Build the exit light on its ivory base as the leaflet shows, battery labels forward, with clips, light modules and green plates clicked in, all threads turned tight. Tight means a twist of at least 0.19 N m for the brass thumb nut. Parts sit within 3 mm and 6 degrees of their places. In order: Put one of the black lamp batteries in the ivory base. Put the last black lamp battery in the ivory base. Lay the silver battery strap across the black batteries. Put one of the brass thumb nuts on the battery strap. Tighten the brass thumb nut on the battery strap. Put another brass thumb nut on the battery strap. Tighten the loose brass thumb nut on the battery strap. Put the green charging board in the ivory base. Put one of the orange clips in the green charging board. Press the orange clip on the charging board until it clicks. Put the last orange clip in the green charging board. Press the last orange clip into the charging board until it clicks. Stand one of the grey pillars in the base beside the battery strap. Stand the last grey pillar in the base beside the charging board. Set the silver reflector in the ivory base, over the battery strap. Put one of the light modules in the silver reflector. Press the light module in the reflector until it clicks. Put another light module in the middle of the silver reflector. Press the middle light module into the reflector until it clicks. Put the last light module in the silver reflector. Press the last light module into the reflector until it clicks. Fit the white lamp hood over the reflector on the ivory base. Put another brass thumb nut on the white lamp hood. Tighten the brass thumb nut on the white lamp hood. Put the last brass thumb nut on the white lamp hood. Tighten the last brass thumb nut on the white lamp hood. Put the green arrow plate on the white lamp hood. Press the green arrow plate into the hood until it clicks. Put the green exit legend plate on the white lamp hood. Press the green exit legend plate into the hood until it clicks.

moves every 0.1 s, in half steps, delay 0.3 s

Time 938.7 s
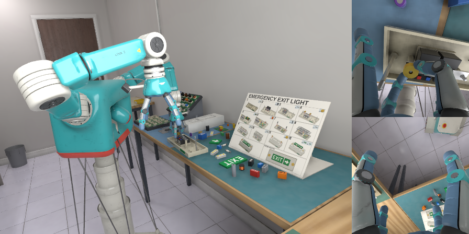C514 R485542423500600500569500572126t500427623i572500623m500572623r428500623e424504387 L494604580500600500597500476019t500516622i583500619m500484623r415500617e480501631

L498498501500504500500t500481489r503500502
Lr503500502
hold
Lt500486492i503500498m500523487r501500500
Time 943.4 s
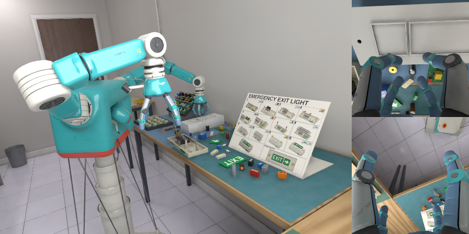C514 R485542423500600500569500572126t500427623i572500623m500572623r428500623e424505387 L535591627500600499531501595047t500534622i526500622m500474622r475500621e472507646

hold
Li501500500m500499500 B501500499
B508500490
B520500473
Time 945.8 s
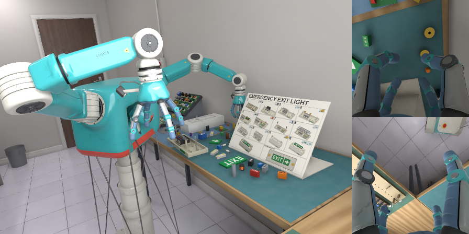C514 R485542400500600500585500552126t500427623i572500623m500572623r428500623e417505381 L588591586500600500551500586051t500532623i532500623m500468623r468500623e530508618

L534576501t500491497i487500496m500513496r512500496
L527570500t500500501i500500501m500499500r500500501
L518550500i504500502r496500502
L506528499t500505502
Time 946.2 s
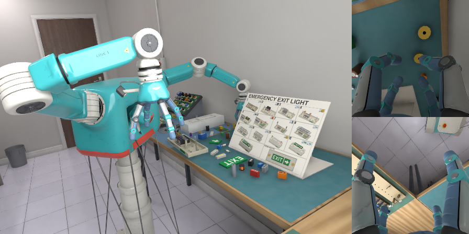C514 R485542400500600500585500552126t500427623i572500623m500572623r428500623e417505381 L594603586500600500551500586041t500528623i527500623m500473623r473500623e535517612

L501510502t500502500
L498502501
hold
hold
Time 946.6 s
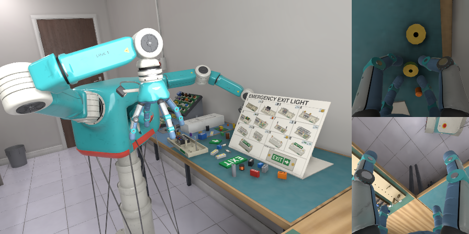C514 R485542400500600500585500552126t500427623i572500623m500572623r428500623e417505381 L599615586500600500551500586041t500527624i527500623m500473623r473500623e538528607

Lt500496500i495500500m500503500r505500500
Lt500495500i494500500m500504500
Lt500495500i494500500m500504500r506500500
L500496500500502500500t500495500i494500500m500504500r506500500
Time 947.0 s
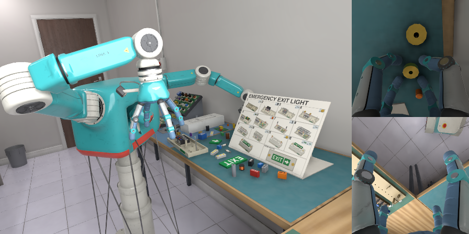C514 R485542400500600500585500552126t500427623i572500623m500572623r428500623e417505381 L599615586500600500551500586042t500528623i527500623m500473623r473500623e538528607

Lt500495500i494500500m500504500r506500500
L498498501500500500500t500495500i494500500m500504500r506500500
Lt500495500i494500499m500504500r506500499
Lt500499500i499500499m500504500r501500499
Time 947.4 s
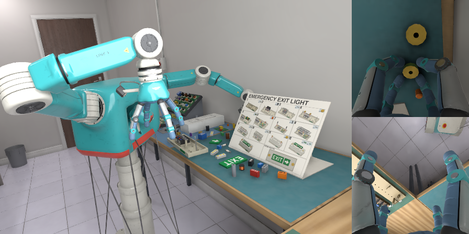C514 R485542400500600500585500552126t500427623i572500623m500572623r428500623e417505381 L599615586500600500551500586032t500522623i521500624m500477623r479500623e538528607

Lt500501500m500504500
Lt500496498i493500497m500504498r507500497
Lt500490496i485500494m500510495r514500494
Lt500488495i483500492m500512494r517500493
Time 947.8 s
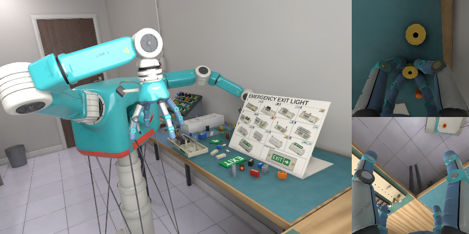C514 R485542400500600500585500552126t500427623i572500623m500572623r428500623e417505381 L599615586500600500551500586024t500518624i518500624m500481623r482500624e538528607

hold
L497494499
L491482495500498500500
L479466490500496500500
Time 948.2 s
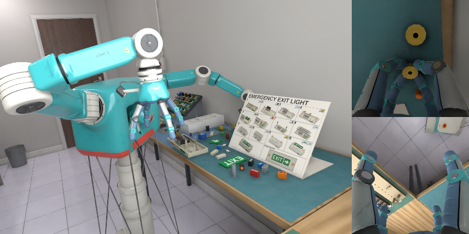C514 R485542400500600500585500552126t500427623i572500623m500572623r428500623e417505381 L599615586500600500551500586020t500516623i517500623m500482622r483500623e538528607

L455456473500494500500
L431454458500492500500
L414458448500488500500
L405462442500484500500e480434510
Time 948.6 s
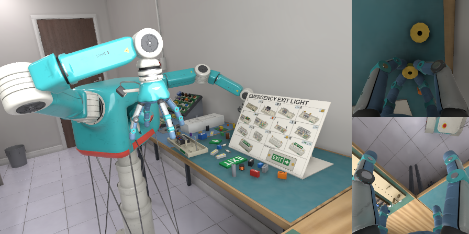C514 R485542400500600500585500552126t500427623i572500623m500572623r428500623e417505381 L597612584500600500550500587020t500516623i517500623m500482622r483500623e537524608

L402468441498484501500t500490495i483500492m500513494r516500492e484452508
L401472439498484501500t500489494i482501491m500514493r517501491e486464507
L401474439500482500500e489466496
L400474438500482500500
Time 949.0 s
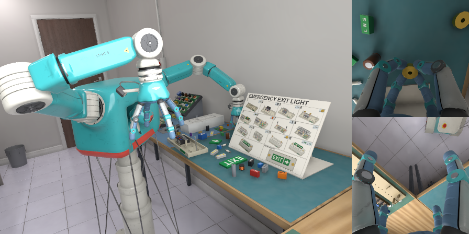C514 R485542400500600500585500552126t500427623i572500623m500572623r428500623e417505381 L577603572500600500541500591020t500516623i517500623m500482622r483500623e532507613

L400476438501484502500
L402478441501484502500
L406482444498486501500
L415488450498488501500
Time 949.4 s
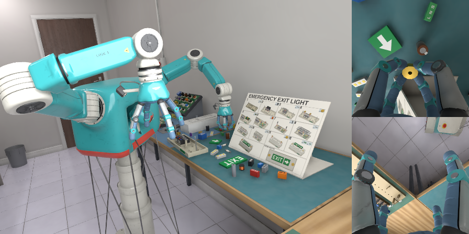C514 R485542400500600500585500552126t500427623i572500623m500572623r428500623e417505381 L558598560501600500531500595020t500516623i516500623m500483622r483500623e531501612

L437498462e502478450
L461506475501496502500e491454422
L484504490500498500500e485454438
hold
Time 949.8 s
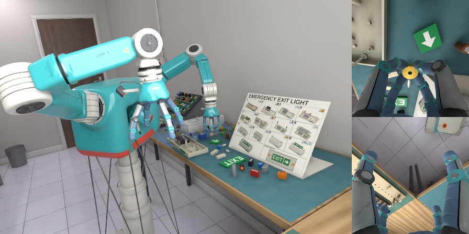C514 R485542400500600500585500552126t500427623i572500623m500572623r428500623e417505381 L538595548500600500521500598020t500516623i516500623m500483622r483500623e531496604

L499496503
hold
B499500500
B491500502
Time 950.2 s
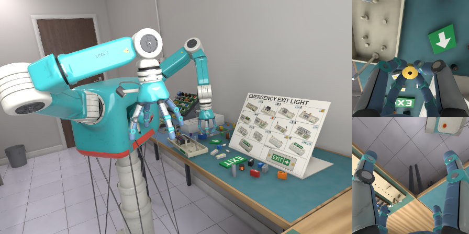C514 R485542400500600500585500552126t500427623i572500623m500572623r428500623e417505381 L533596544500600500519500598020t500516623i516500623m500483622r483500623e529488592

B476500505
B462500506
Lt500489495i483501491r517501491 B454501506
B451501508
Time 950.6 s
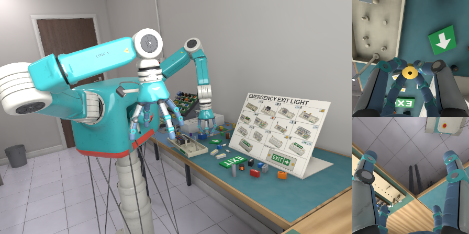C514 R485542400499600500585500553126t500427623i572500623m500572623r428500623e416505381 L532596545500600500519500598020t500516623i516500623m500483622r483500623e527488594

B455501510
B465501510
B480501509
Li483501491r517501491
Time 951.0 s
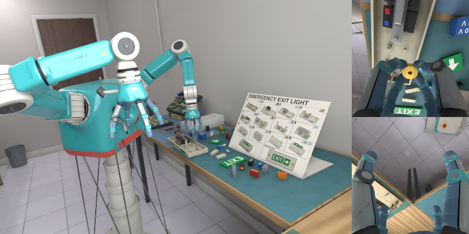C514 R468542408500600500584500554126t500427623i572500623m500572623r428500623e401504387 L513596553500600500517500599020t500516623i516500623m500483622r483500623e508488601

Li483501491r517501491
Li483501491r517501491
Li483501491r517501491
Li483501491r517501491
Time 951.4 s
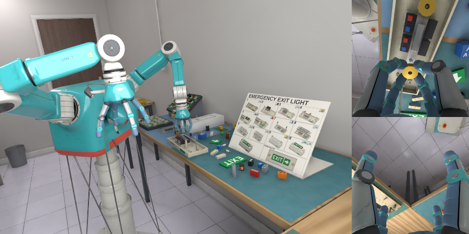C514 R461541412500600500583500556126t500427623i572500623m500572623r428500623e394505389 L503596558500600500515500599020t500516623i516500623m500483622r483500623e497488606

Li483501491r517501491
Li483501491r517501491
Li483501491r517501491
Li483502491r517502491
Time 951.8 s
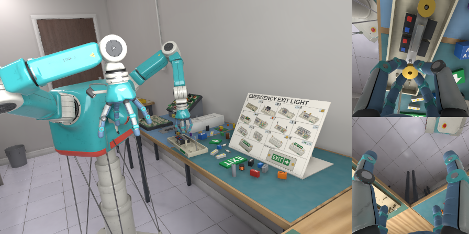C514 R461541412500600500583500556126t500427623i572500623m500572623r428500623e395505389 L503596558500600500515500599020t500516623i516500623m500483622r483500623e497488606

Li483502491r517502491 B500500500
L499506498i483502491r517502491e500496482
L497520495500498500500i483502491r517502491e499488452
L497520495i483502491r517502491e497488448
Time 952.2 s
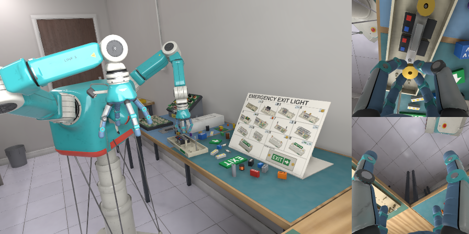C514 R462542412500600500583500556126t500427623i572500623m500572623r428500623e395505389 L504596558500600500515500599020t500516623i516500623m500483622r483500623e497488606

Li483502491r517502491
Li483502491r517502491
Li483502491r517502491
Li483502492r517502491
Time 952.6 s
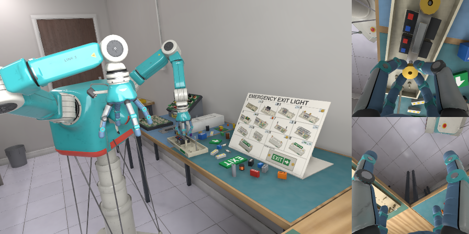C514 R462542412500600500583500556126t500427623i572500623m500572623r428500623e395505389 L503599557500600500514500599020t500516623i516500623m500483622r483500623e497487599

L500500500502500499500i483502492r517502491
L501506502i483502491r517502491
L499508503503500501500t500489494i483502491r517502491
L499506503i483502491r517502491
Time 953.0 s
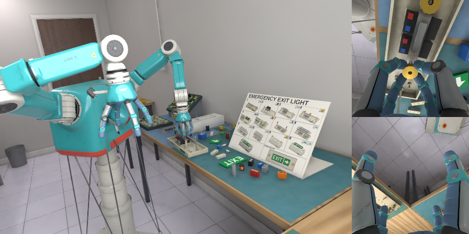C514 R462542412500600500583500556126t500427623i572500623m500572623r428500623e395505389 L504600557500600500514500599020t500516623i516500623m500483622r483500623e497487598

L498506501i483502491r517502491e501500484
L498506501i483502491r517502491e499498480
L500506500i483502491r517502491e499498485
L500506500i483502491r517502491e500502487
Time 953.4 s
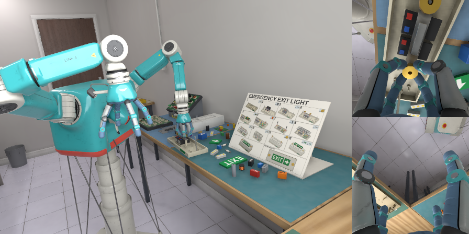C514 R462542412500600500583500556126t500427623i572500623m500572623r428500623e395505389 L504601557499600501514499599020t500516623i516500623m500483622r483500623e497488597

L498504501i483502491r517502491e499500489
L498500501t500488494i482502491r518502491
Lt500487493i480502490m501516492r520502489
Lt500486493i480502489m501517491r521502489
